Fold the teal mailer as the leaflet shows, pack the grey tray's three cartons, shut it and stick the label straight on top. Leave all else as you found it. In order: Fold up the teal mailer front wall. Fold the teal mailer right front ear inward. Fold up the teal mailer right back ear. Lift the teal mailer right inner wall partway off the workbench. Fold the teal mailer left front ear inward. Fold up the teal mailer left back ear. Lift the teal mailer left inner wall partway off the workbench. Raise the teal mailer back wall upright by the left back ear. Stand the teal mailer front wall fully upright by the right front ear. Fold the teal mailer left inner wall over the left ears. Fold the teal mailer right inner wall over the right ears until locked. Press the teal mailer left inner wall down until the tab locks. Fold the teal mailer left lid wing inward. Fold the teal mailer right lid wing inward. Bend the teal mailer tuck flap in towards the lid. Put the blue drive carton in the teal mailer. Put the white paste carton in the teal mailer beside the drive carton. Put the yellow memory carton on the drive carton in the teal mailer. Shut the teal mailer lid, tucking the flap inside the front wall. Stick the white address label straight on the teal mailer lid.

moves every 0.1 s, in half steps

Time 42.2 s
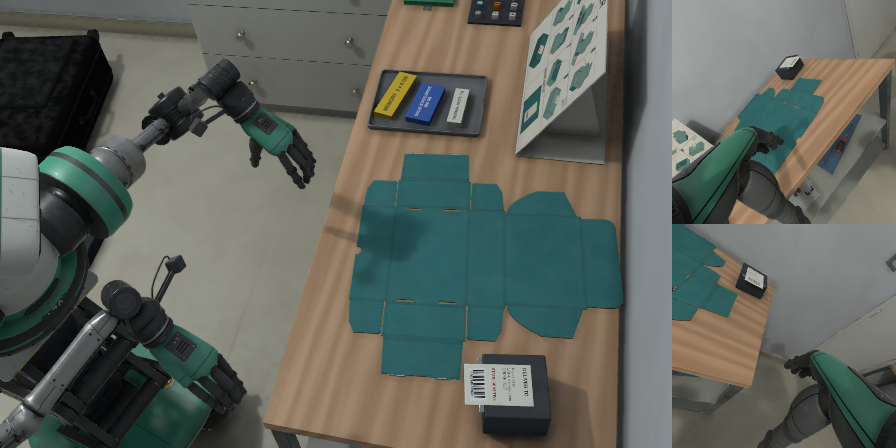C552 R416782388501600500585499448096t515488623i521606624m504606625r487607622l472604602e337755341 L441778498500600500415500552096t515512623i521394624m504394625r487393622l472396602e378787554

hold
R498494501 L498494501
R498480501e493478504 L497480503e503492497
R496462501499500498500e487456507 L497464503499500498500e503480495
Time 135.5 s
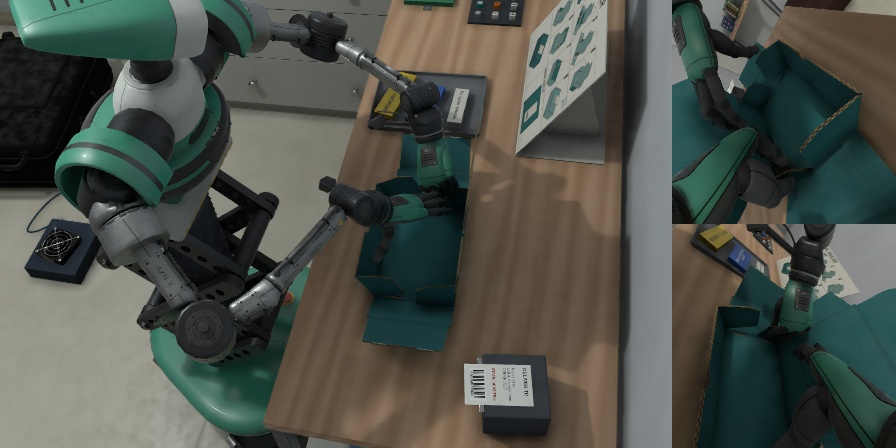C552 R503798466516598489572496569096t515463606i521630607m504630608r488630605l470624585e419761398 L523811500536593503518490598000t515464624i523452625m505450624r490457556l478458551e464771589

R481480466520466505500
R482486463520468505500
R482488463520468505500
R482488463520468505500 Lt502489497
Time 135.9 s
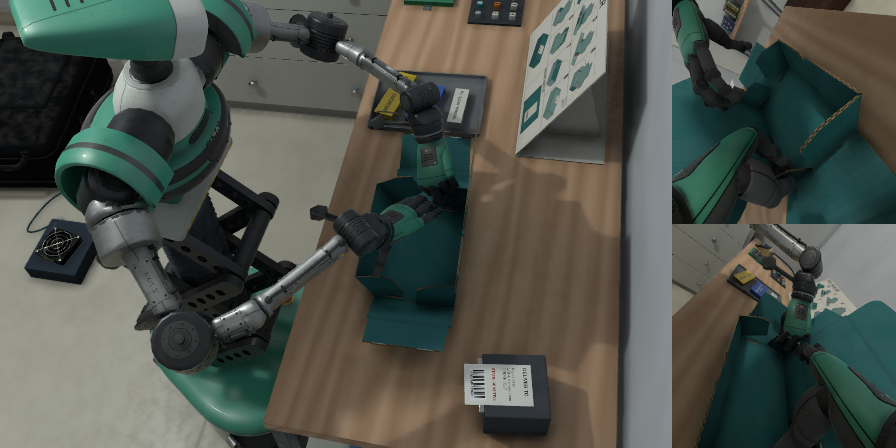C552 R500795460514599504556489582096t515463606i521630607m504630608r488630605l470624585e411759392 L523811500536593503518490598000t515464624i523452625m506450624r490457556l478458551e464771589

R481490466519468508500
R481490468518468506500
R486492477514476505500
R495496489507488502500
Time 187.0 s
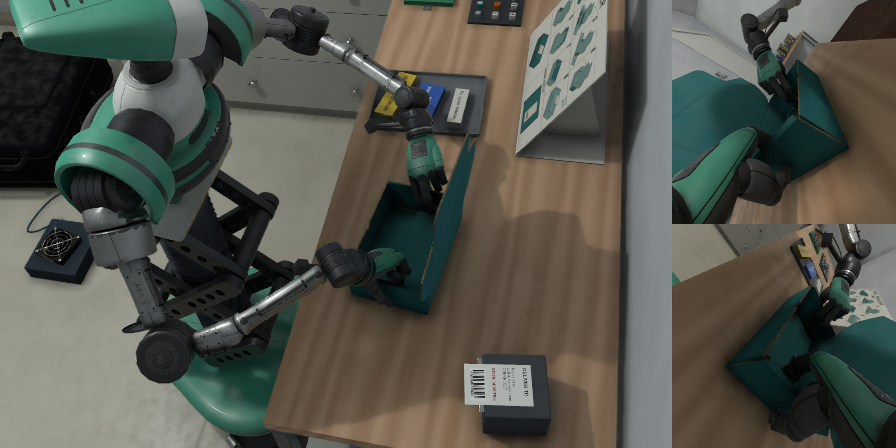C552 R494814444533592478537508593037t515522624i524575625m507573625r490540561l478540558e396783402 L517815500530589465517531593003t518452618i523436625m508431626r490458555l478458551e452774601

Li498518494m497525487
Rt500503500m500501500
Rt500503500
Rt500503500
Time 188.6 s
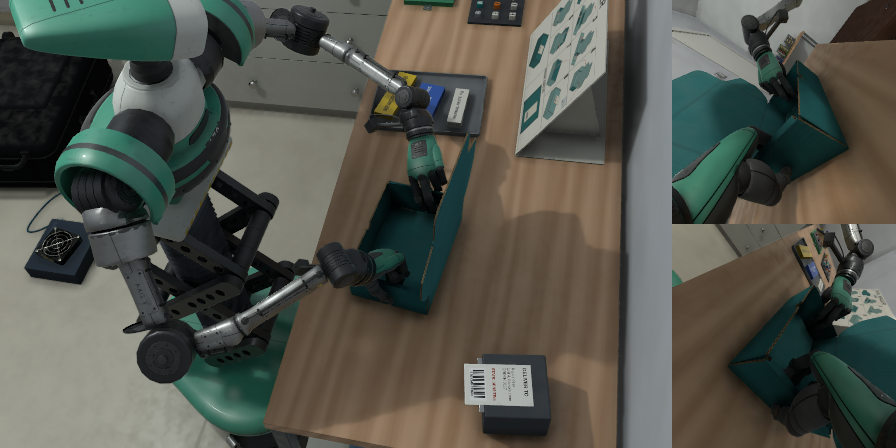C552 R493815444532592478536509593019t515531623i523567624m505565623r490545559l479539553e396783402 L517815500529589465517531593003t517452618i524437625m504431626r491458555l478458551e452774601

hold
R500506500
R499502498i498487496r500499499l500501499
R498498494
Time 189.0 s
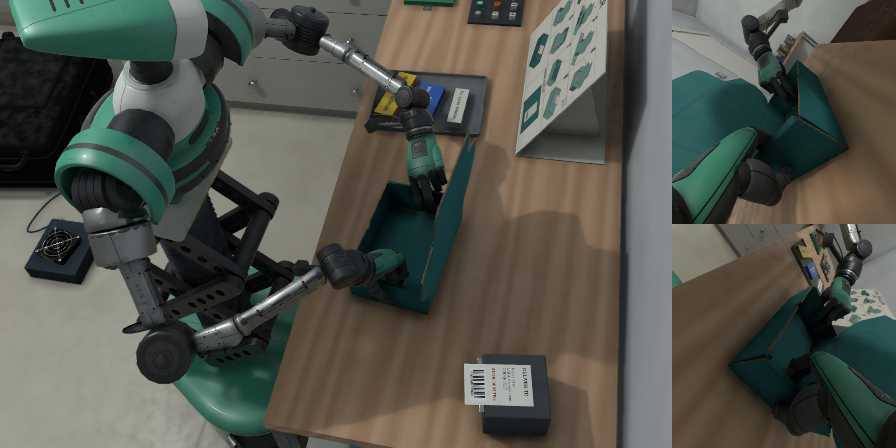C552 R493815444532592479536509593019t515533623i523567624m506566624r490545558l479541551e396783402 L517815500529589465517532593003t517452618i524437625m504431626r491458555l478458551e452774601

R498498492
R498498492t504535482i499485495m500483493r500499499l500501499
R497498490
R495500489
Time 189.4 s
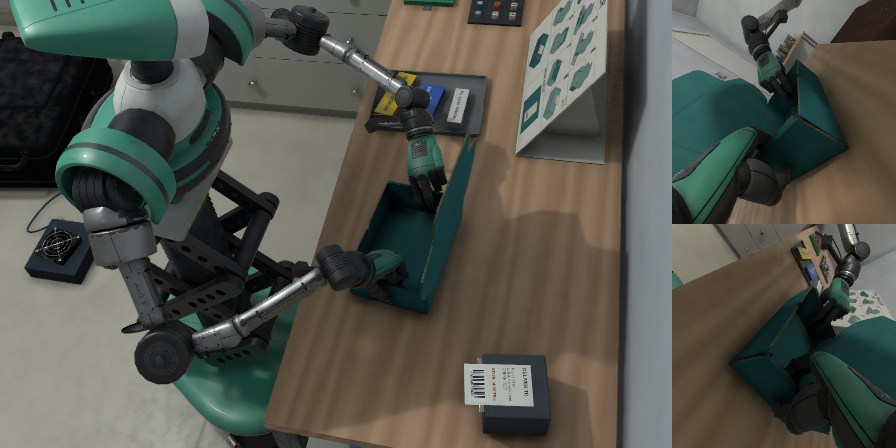C552 R493814443533592479536508593018t516535623i523569624m506568624r490544557l478542550e395783401 L517815500529589464518532593003t517452618i524437625m504431626r491458555l478458551e452774601

R495500489t503533483i498483495m499481492r500499499
R496500486
Lt506479487i496518494m501525488
hold
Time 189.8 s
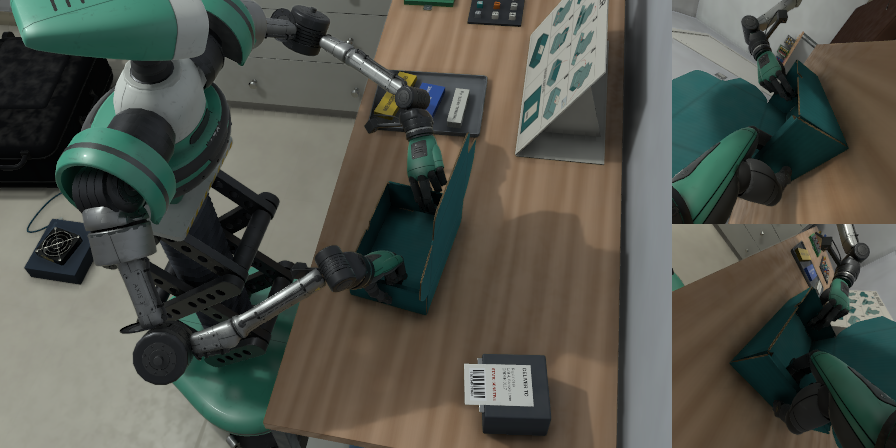C552 R492814443532592480535508593018t515536623i523570625m506568625r490544556l478542550e394782401 L517815500529589464518532593003t517452618i524436626m505431626r490458555l478458551e452774600

hold
Rt503531484i499481494m500479492
R497502488500502500500
R497500488509502496500
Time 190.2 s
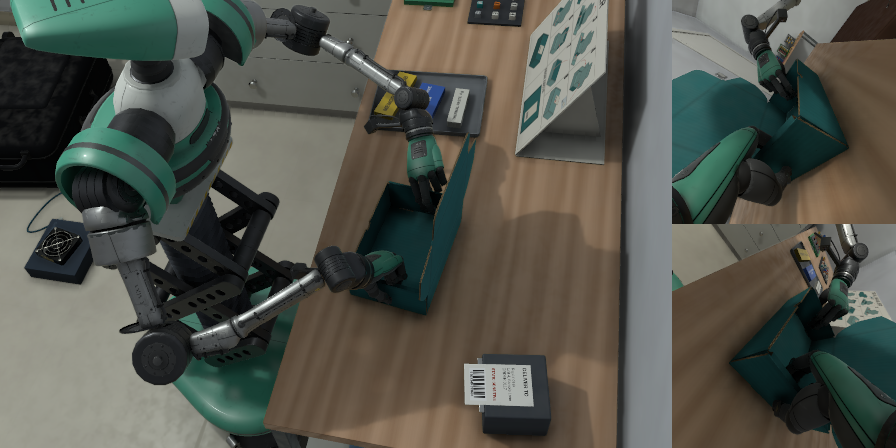C552 R492814443533592481536507593018t516536623i524570625m507568625r490544556l478542550e394782401 L517815500530589464517532593003t518452618i523436626m508431626r490458555l478458551e452774601

R496500486517502493500
R498498484521502492500
R498498486523502492500
R498496486523502492500t502534483i497479493m498477490
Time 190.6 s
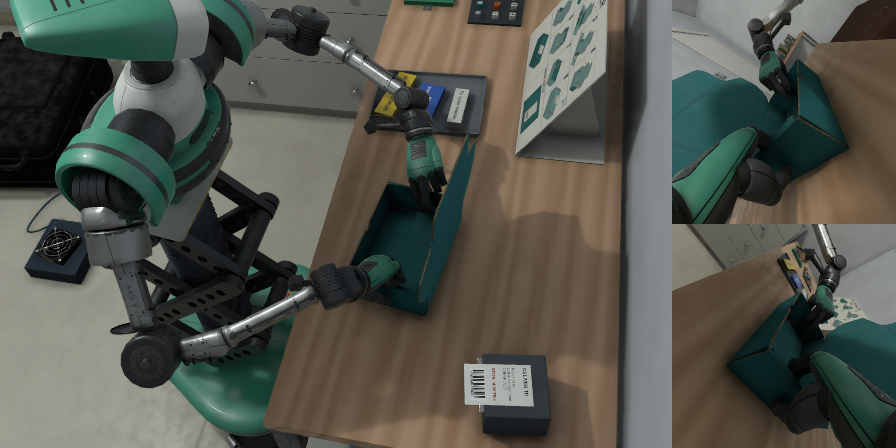C552 R492814442538592493536492593016t516535623i524568625m508566626r490544556l478542550e389783400 L517815500530589465518531593003t518452618i523436626m508431626r490458555l478458551e452774601

R496496486523502492500
R499498488515502496500t502535482
R499498488
R499498490t502536481m496477488
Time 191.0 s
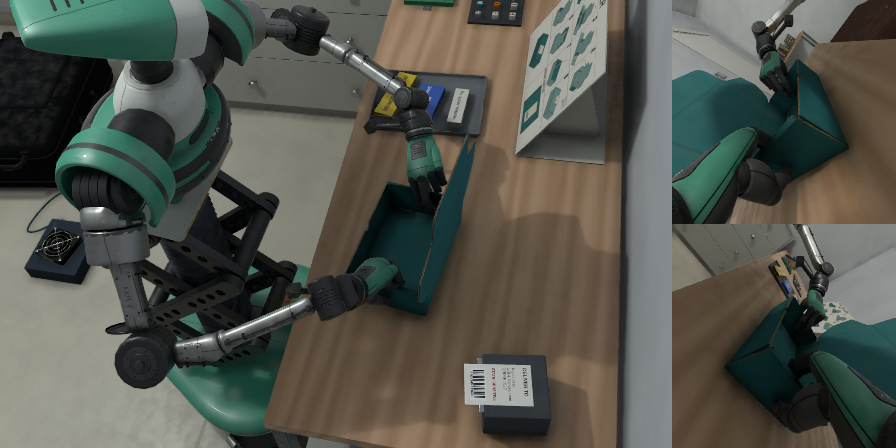C552 R492814442541591500535484592016t516535623i524567625m508566626r490544557l478542550e386784401 L517815500530589465517531593003t518452618i523436626m508431626r490458555l478458551e452774601

hold
R500498492t501526489i498486496m499483493r500499499
R501496498493500506500t500508497i499496499m504494498r500499500
R503496505482500511500t500499500i500501500m504501501r500500501
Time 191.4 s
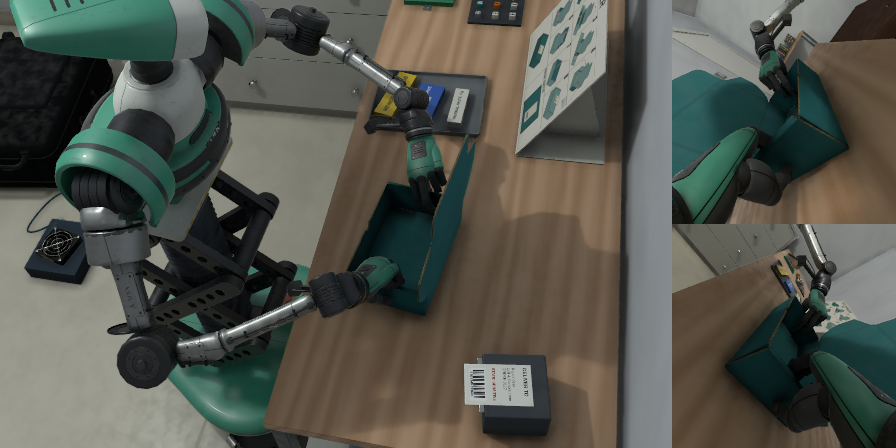C552 R492813442538592497535489593017t517535624i524568625m506567626r490544557l478542550e388783400 L517815500530589465517531593003t518452618i523436626m508431626r490458555l478458551e452774601

R507494511477502514500t500499500i500501500m501502501r500500501
R505496513475502517500t499498500i500501500m501502500
R505498513472502518500t500498500i500502500m501503500
R507502513468500521500t500492500i500506500m502506499r500499501l500499501
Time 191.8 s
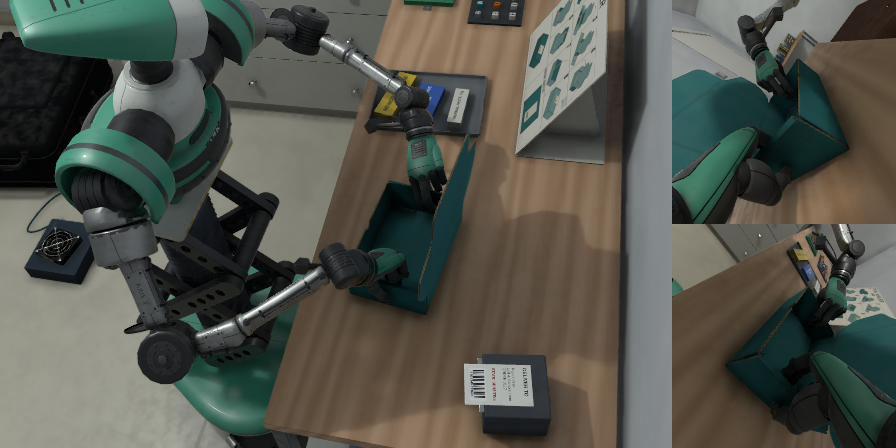C552 R493813444529594481537508593023t516531624i524570625m507569627r490544557l478542550e397782401 L517815500530589465517531593003t517452618i523436626m508431626r490458555l478458551e452774601

R507504513467500523500t499485500i500512500m500509499r500500502l501498505
R507506513469502523500t499484500i499512500m499506499r500498504l500499504
R505512511474502517500t499492500i499510499m498502499r500499504l501499506
R504516507481502513500t499499500i500503500r500497505
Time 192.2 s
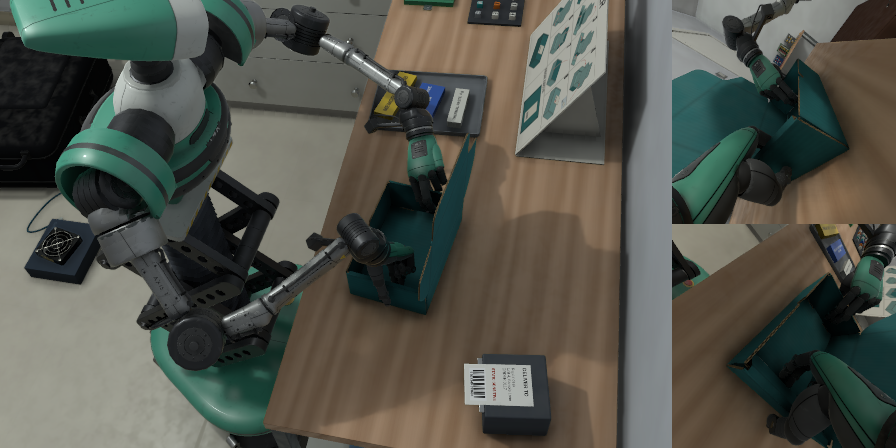C552 R494815446513590459534535587049t515516624i523585625m507577625r490542562l479540556e409780406 L517815500530589465517531593003t517452618i523436626m508431626r490458555l478458551e452774601

Ri500497500m499498499l501499504
Rt500502500i500494501m500498500r500498503l500500502
Rt500501500m500499500l500500502
Rt500499500i500495500m500501500
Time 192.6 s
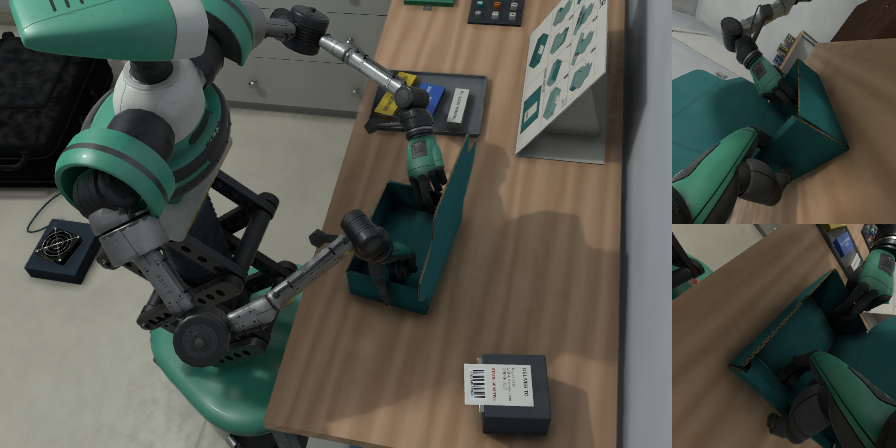C552 R494815446511590457534537586045t515517624i523580626m506576625r490540565l479539559e411780407 L517815500530589465517531593003t517452618i523436626m508431626r490458555l478458551e452774601

Ri500495500m500501500r500500501
Rt501511499m500495499r500500499l500500499 Lt507479487m497525487
Rt502527494i499489498m500487497r500500497l500500497
Rt504540487i499482496m499481494l501500497
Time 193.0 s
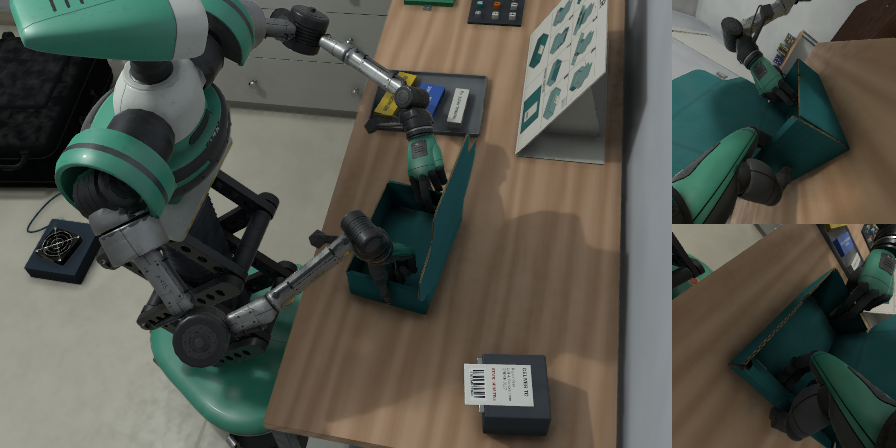C552 R494815445511590457534537586030t516528623i523574625m506572624r490540564l478539558e411780407 L517815500530589465517531593003t518452618i523436626m510432625r490458555l478458551e452774601

R501502502t503533487i499482495m499484494r500500497
Rt503532487i498480495m499479492r500500497l501501498
R502502506498500501500t503532487i498481495m500481493l501500498
Rt503533486m500483494r500500497l500500498
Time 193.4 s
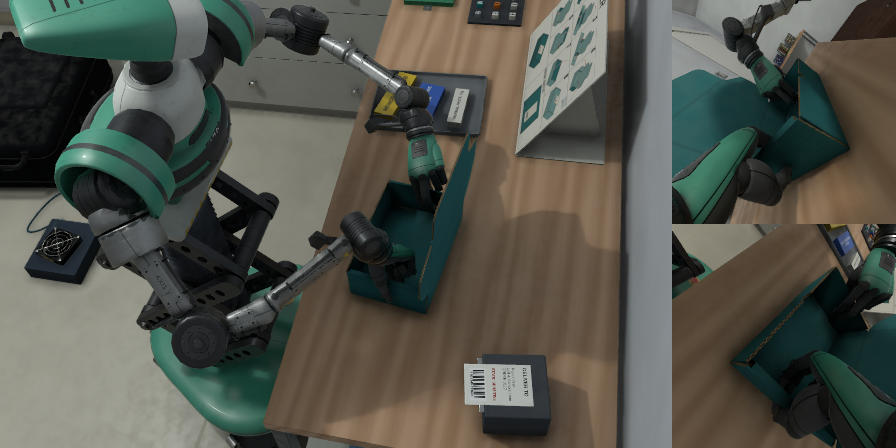C552 R493815445511590457534537586015t516532622i522562623m506561622r490540561l479540555e411780406 L517815500530589465517531593003t518452618i523437626m510432625r490458555l478458551e452774601

Rt503534484m500486495r500501497l500500498
Rt503535484i499489497m499488496l500500498
R502502508i499490497m499488496r500501498l500501498
Rt504534484r500501498l500501498
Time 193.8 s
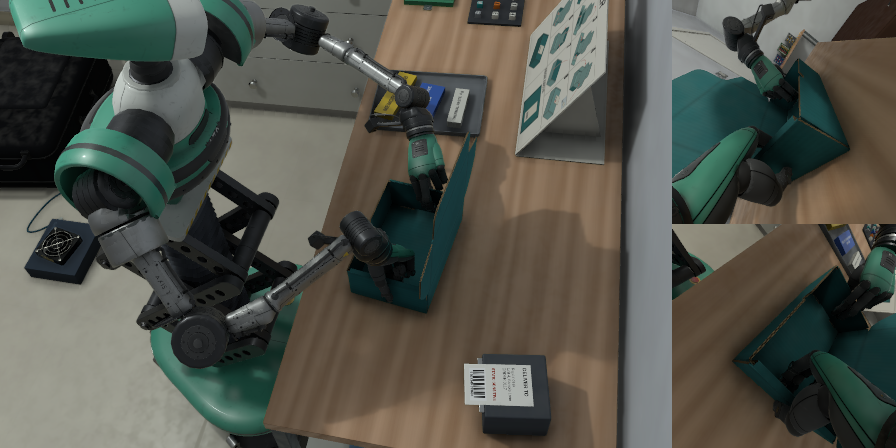C552 R493815444511589456534538586007t515535622i522558622m505557622r490541558l479540553e411779406 L518815501530589465517531593003t518453618i523437626m510432625r490458555l478458551e452774601

R504502509502498499500
R512502505508494498500t505534483i499489496m500487494r500501499l500501499 L498504501502504499500t507477486i498517494m495525487
R518500499512492497500r499501499l500501499 L498502501501508498500
R523500494514490496500 L496500501501510498500
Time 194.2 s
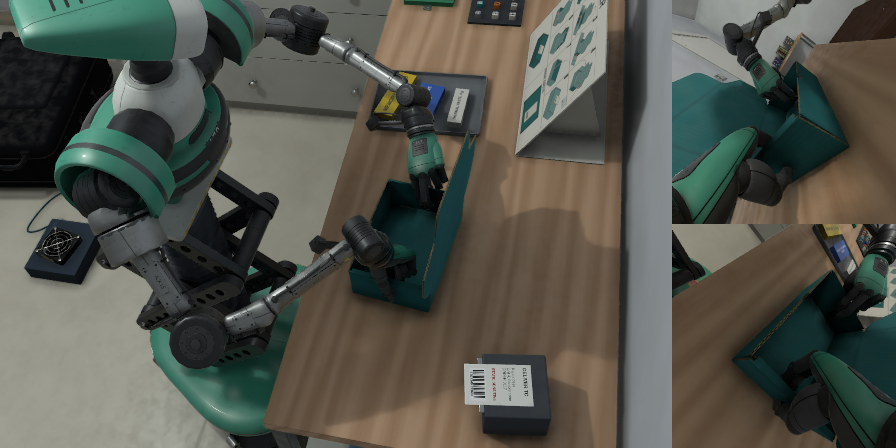C552 R494815444513591461532534589005t516536622i522557623m506556623r490542556l478541551e411779406 L518815501530588464519531593002t518453618i524437626m512433625r490458554l478458551e452774601

R526500489513490495500i499488495r500501499 L496500501501510498500
R524500488515490494500 L496498499501510498500
R523500486513492495500t503532483m499486492r500501500 L496498499501510498500t504483491i498512496m494519491r499499501
L495498497501508498500t501495497i500504499m498505498r500500501
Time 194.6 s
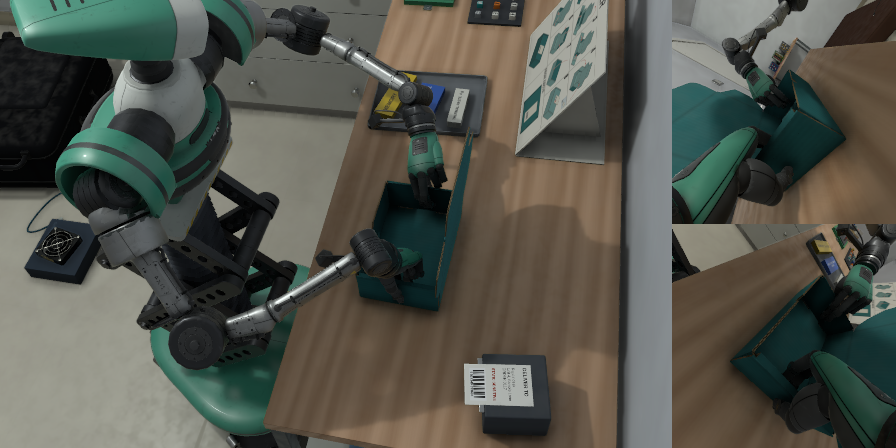C552 R499815443519594471525524594004t517537622i523557623m504556623r490544555l478542551e410779405 L517815502529589464524530592003t520453619i524436625m509434625r491459552l478458551e453774601

R511502493503500497500 L497498495503506497500t499501500i500500501m501499500
L496498493503504497500t499501500i500499500m503498500r500500501
L496498491503504497500t499502501m502498500
R503504497504502499500 L493500489504504499500t499502500i499500499m501499499
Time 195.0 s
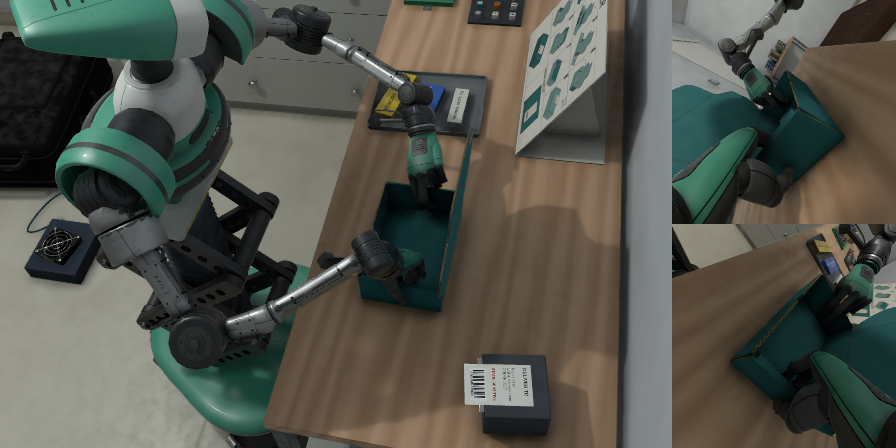C552 R499815442519594471525524594004t516537622i523557623m503556622r490544555l478542551e411779405 L517814501530589466525527593009t519456619i525433626m512431625r491459551l478458551e454773600

L493500489504504499500t499511502i499496499m499495499r499500505l500501501
L493502487506504498500t497524504i499490499m497489499r499500510l500501503
R502506499 L492500486506504498500t497524505i499488499m497486500r498498513l501502506
L492490484508504500500t497517503i499491499m495488500r499498513
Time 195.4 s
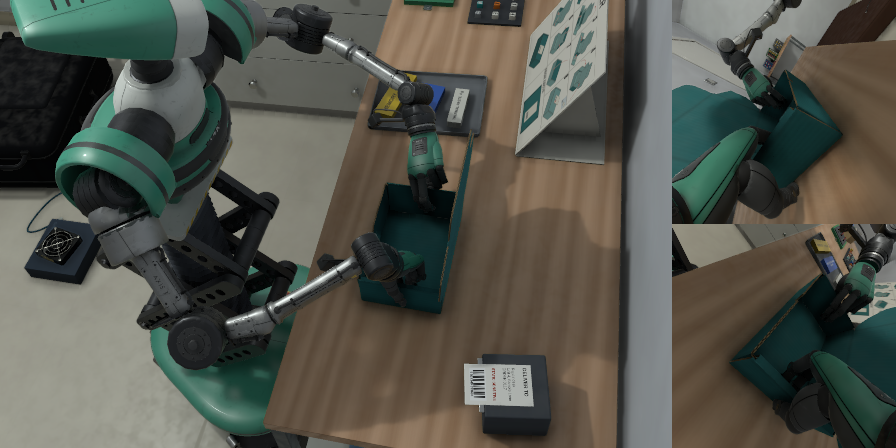C552 R499815441519594471526524594004t516537622i523556623m502555622r490544555l478542551e410779405 L518813501531590468525525593044t516478624i524420625m509418625r491462557l478460555e454772600

L491482482513504501500t499508501i499495499m496496500r499498513l501500502
Rt502533482 L491478480515506502500i499500500m498502501r499497512l500500502
L491478480515506502500t500502500i499502500m500505500r498494514l500500502
Li500504500m500506500r498493513
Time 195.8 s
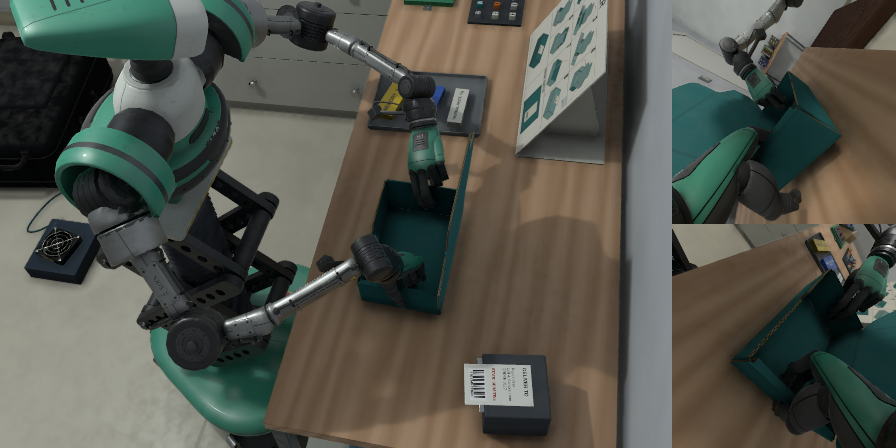C552 R499815441519594471526523594005t516535623i523555622m503554621r490543556l478542551e410779405 L518808501529592473525520595052t516483624i523416624m506416625r491464564l478461558e457770599

L490500484i500505501m500506500r498492512l501500502
Li500507501m500506500r498492512
Li500508501r498491511
Rt504535482i498490496m503490495 Lt499504501i500506501m500501500
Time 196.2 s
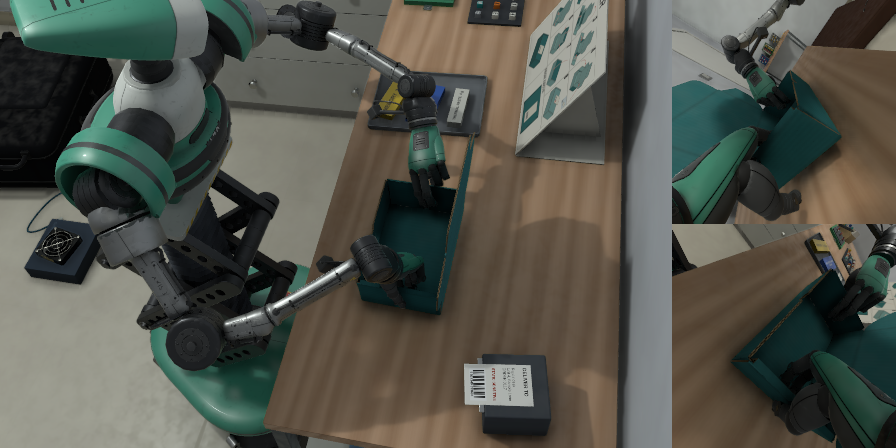C552 R499815441519594472526523594004t516535623i523555622m503554621r490543556l478542551e410779405 L518808501529592473523520595051t515484624i523416625m506418626r490464565l479461559e457770599

L490512492504506499500t499510501i500500501m500494500r499490511
L493522504499502498500t500515500i500493501m500487500r498489511
L497530513497500497500t500517500i500487501m500480499
Ri499491496m498488494 L499528519497498495500i500491500m500482498r498490509
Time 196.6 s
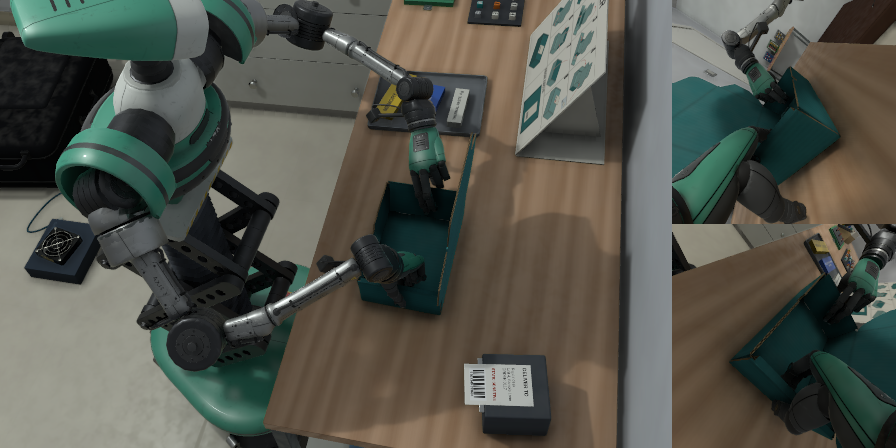C552 R499815441520594472526523594004t517536623i522555623m507555622r490544556l478542551e410779405 L518812503530591472519523595086t515501625i524399625m506400625r489459571l479461559e455771601

L497520513497494497500i500498500m500487498r499491507
Rm498487492 L496510507501484498500i500501500m500498500r500497500
L495506503502478499500m500506501r500500497
L495506503502476499500i500503501m500508501r500502496e492486519
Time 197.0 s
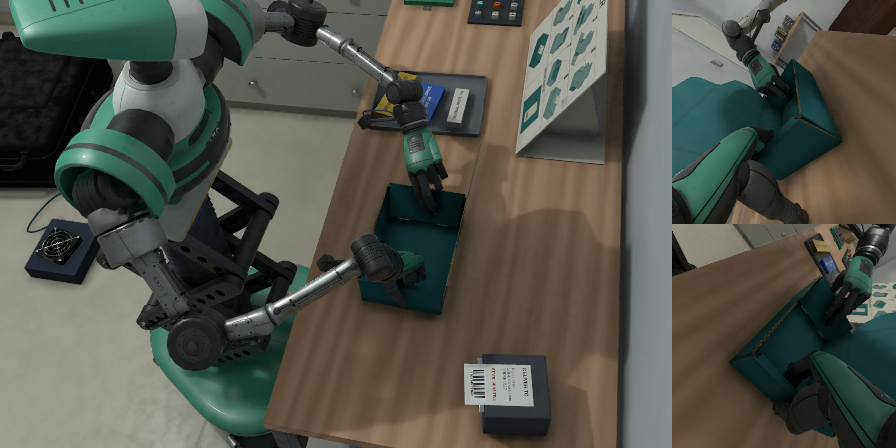C552 R499815441519594472526523594004t516536622i522556623m506555622r490544555l478542551e410779405 L517813504534590474510525596093t515505625i524398625m506396625r489452574l479461559e452770604

L495506503502476499500r501502496
L494502502502476499500i500503500m500505500r501503497
L496490501500482500500r501504496
L499476502m499505501r501505496
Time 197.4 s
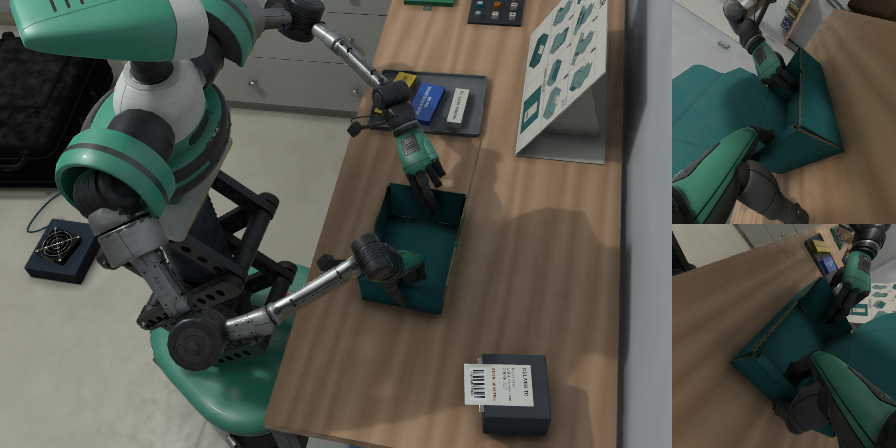C552 R499815441519594472526523594004t516536622i522556623m506555623r490544555l478542551e410779405 L516812505538590480494524597089t515505625i524402625m507399625r490457569l479461559e450768607

L501476504i500499500m499505501
Lm499505501r500502498
Rt505533483
L502500501m499505500
Lt500501500i500501500m499503500
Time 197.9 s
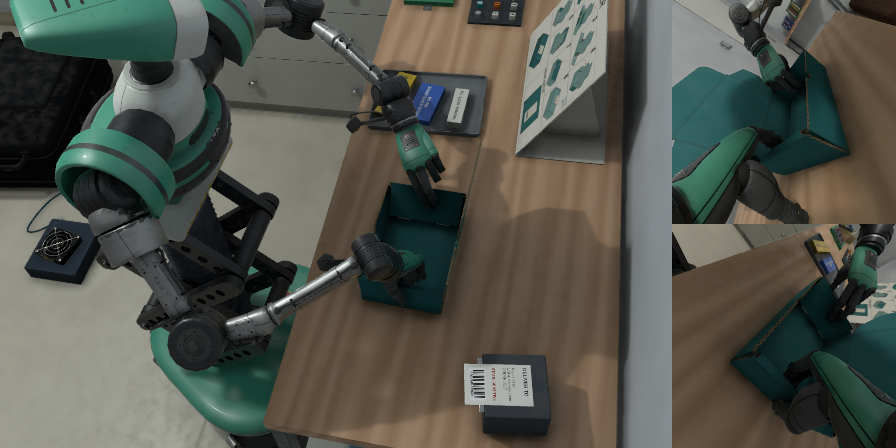C552 R499815442519594472526523594004t517536622i522556623m506555623r490544555l478542551e410779405 L516810505538590480494524597089t515505625i524401625m506400625r490460567l479461559e450767608

L502500499500502500500t500495500i500507500m499500500
L504500499500508500500t500490500i500512500m500499500
L505500497502512499500i500504500
Rm499486491 L503500495502514499500t500492499i500497500
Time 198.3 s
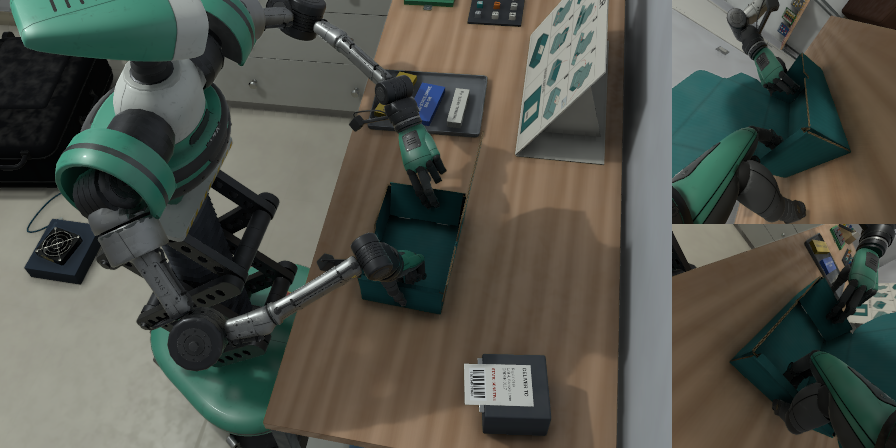C552 R499815442519594472526523594004t517536622i522556623m506555622r490544555l478542551e410779405 L517810504537590479500523597078t515496625i524406625m506399625r490460567l479461559e451767607

L503500495502514501500t500491499
L503502495501512502500t500497500i500506500m500504500r500500499
Rm503490495 L505502495502512499500t500498500i500510500m500505500r500500497l500500498
L505500495502514499500t500499500i500512500m500507500
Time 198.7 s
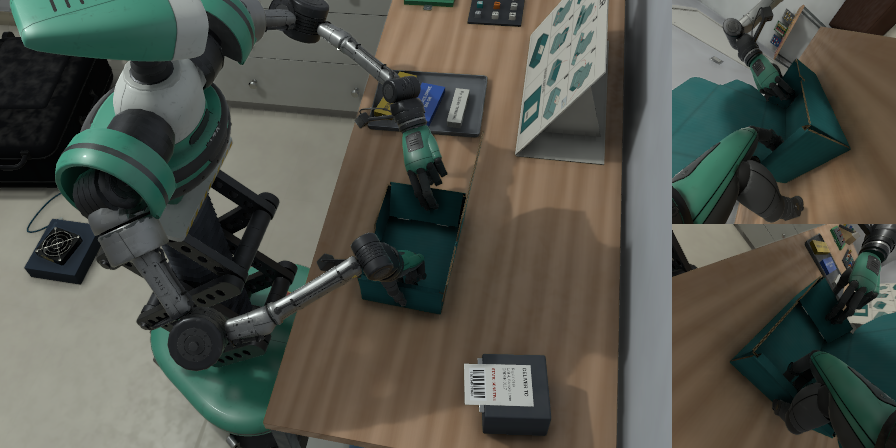C552 R499815442519594472526523594004t517536622i522556623m502554622r490544555l478542551e410779405 L517810503535591477507522597071t515491624i524407625m506403625r490460566l479461559e453768605

L503500495502514499500t500496500m500505500
R501506504m501488493 L503500495500514500500t500496500i500509500m500505500r500500499l500500499
L503500497502514499500t500495500i500508500m500504500
L503500497502512501500t500496500i500508500m500504500
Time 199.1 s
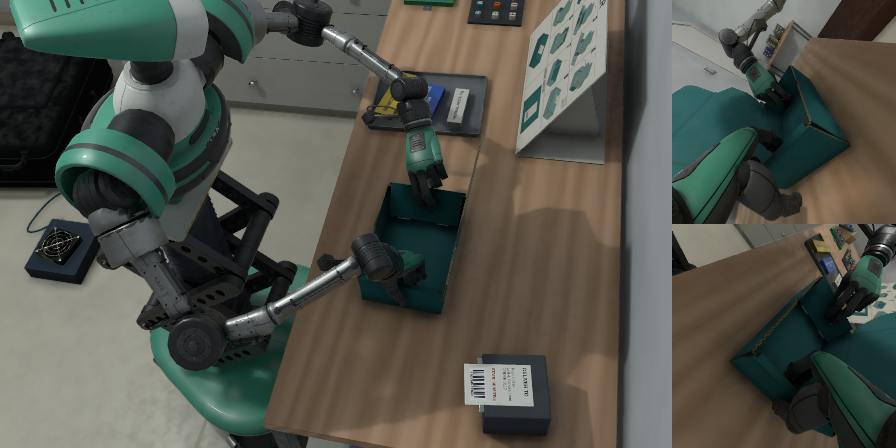C552 R499815441520594472526523594004t517537622i522556623m503555622r490544555l478542551e410779405 L517810502533591474517521596060t515486624i524414625m506409625r490460564l479460557e455769602

L503500495504510501500t500495499i500508500m500504499r500500499
L503500495506510500500t501494499i500509500m500505499
L501500496508508500500t501492499i500509500m500505500r500499499l500500499
L501502496508506500500t500492499i500509499m500506500r500499499
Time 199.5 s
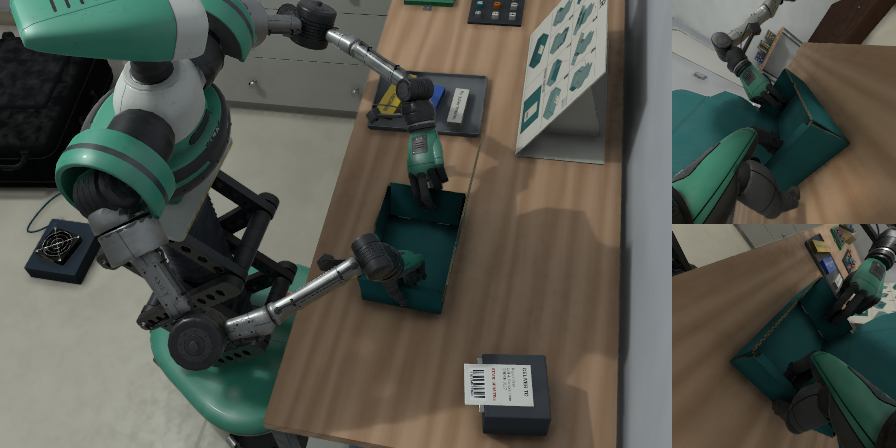C552 R499815441519594472526523594004t517537622i522556623m503554622r490544555l478542551e410779405 L518810501531592477524516596045t516478623i523421625m506415625r490459563l478460556e457769600

L501502498508506500500t500492499i500509499m500506500
Rt503529487i499491496m502489494 L501502498508508500500t500492499i500510499m500507499r500500499
R501504502502502499500t501514495i500496498m501495498 L499502498506506500500t501492499i499510499m500506499r500500498l501499499
R498500499t500499500i500501500m499500500 L499502498506504498500t501491498i499510499m500506499
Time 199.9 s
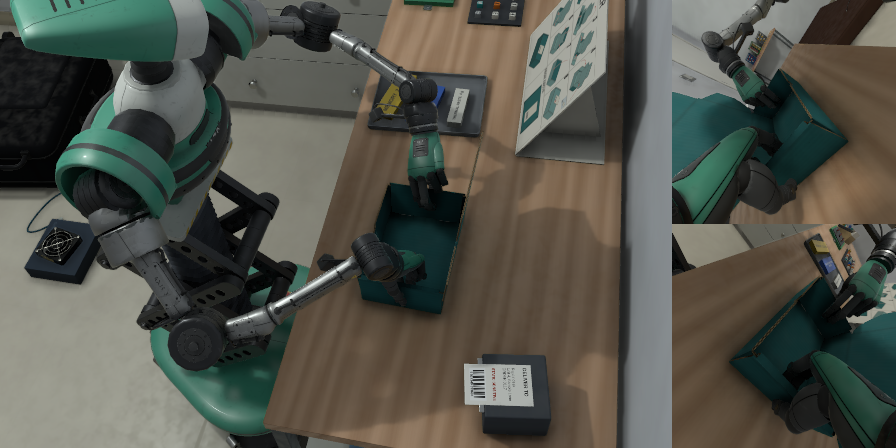C552 R500815442520594472526523594005t517536623i523557623m504555622r490544555l478542551e410779405 L518810500530593480528511595027t516468622i523429625m506423624r490459561l479460555e460769597

R495498497503504497500m499500500 L500502500506502498500t500491498i499510499m500506500
R495496495 L500500500504502499500t500492498i500510498m500506499
R496492493510502491500 L499500498504502499500t500493498i500510498m500506499
R497490488521502486500t498499501i501505502m503504502r500496510l501497509 L499502498t501493498i499511498m500506499l500500499
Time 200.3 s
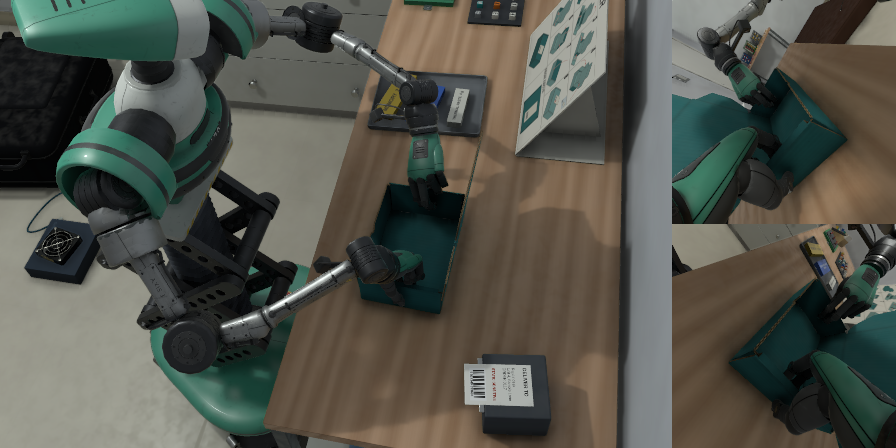C552 R499814441523594476528517594008t517535623i523559624m503557623r490544556l478542551e408779404 L517811500531594482530508595011t516459620i523434624m506431623r490459561l479459555e460769596

R497490488530502482500t499504500i500502501m503502501r500497509l501498508 L499502498504500499500t500493498i499511498m500505499
R495490489530500482500t500509498i500498500m502498499r500498505l501499504 L499502498t501493498i499511497m500505499r500499499
R497496490523500486500t499497501i500500501m501502501r500499504l500500502 L499504498t501491497i499512497m500505499
Rr500500503 Lt501489496i499512497m500505499
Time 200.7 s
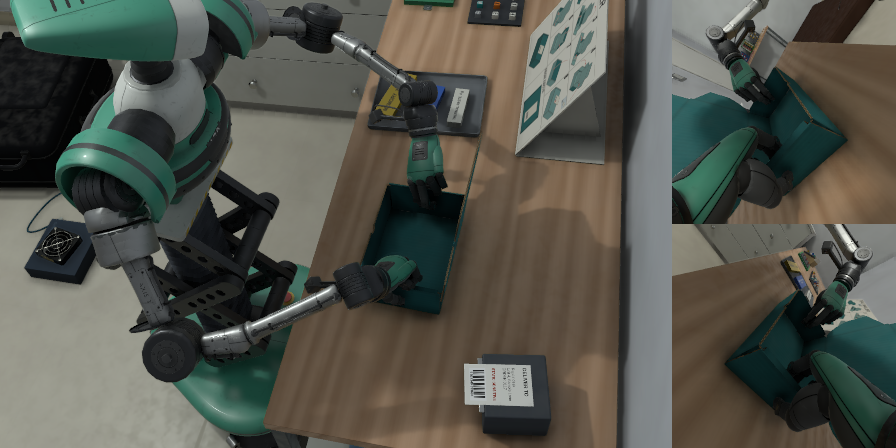C552 R498812440533594493529497596010t516536623i523562626m506562626r490540565l478539558e399782402 L517811499531594483530507595006t516458620i523437625m506436622r490458560l479459554e461769596

Rt499492502 Lt501487495i498512497
Rt500497501r500500502 Lt502485494i498513496m500505499r499500499l500500499
Ri501499499r500500501 Lt502484493i498514495m500506498
Lt502483492i498515495m500507498r500500498
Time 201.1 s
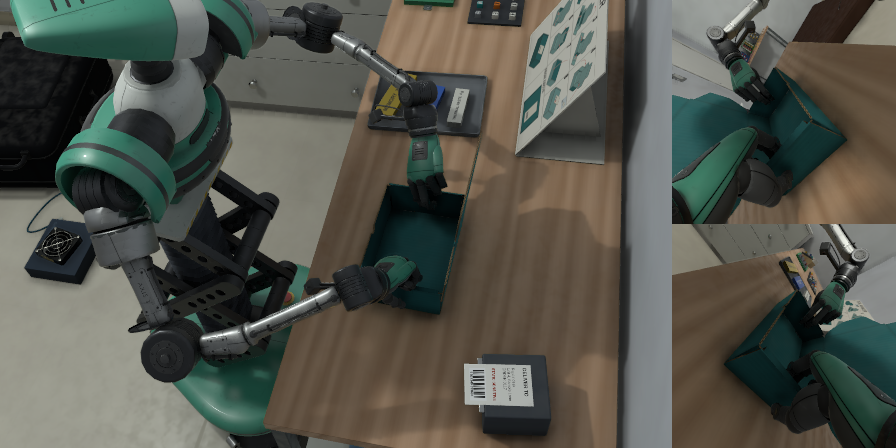C552 R499812440534594493529497596016t515531625i524562626m506563626r490540567l478539559e399782402 L517811499531594483530507595005t516457620i523438625m506436623r490458559l478459553e461769596

Rt500501500m500499499 Lt503482492i498516495m499508498l500499499
R501500498 Lr500499498l500499498
Ri499499500r500500499 Lt502485494i499514496m499506498
Lt502488495i499512496m500504498r500499498
Lt501492497i499510497m500502499
Lt501496499i499508498m501500500
